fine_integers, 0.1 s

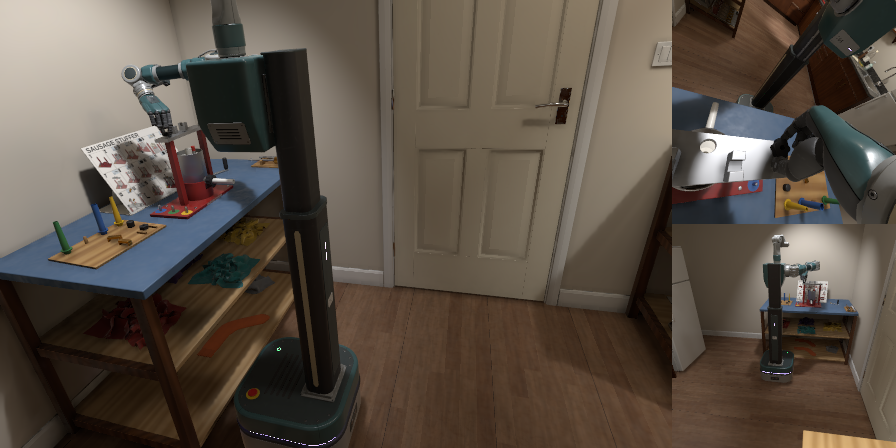R 535 -267 1061, 0 1 -100, -91 42 0, 15, tips 15 26 125, 15 68 126, 7 43 74, -10 41 66, -21 39 60. Base. Camera -514 967 1349, 29 -86 -43, -96 -29 -7
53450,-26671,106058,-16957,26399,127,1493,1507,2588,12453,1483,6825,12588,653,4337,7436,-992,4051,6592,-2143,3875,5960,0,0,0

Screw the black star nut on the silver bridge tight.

53510,-26720,105987,-15553,27251,143,0,1607,4088,12053,1683,5125,12088,653,4337,7136,-992,4052,6292,-2043,3875,5660,4,-13,0
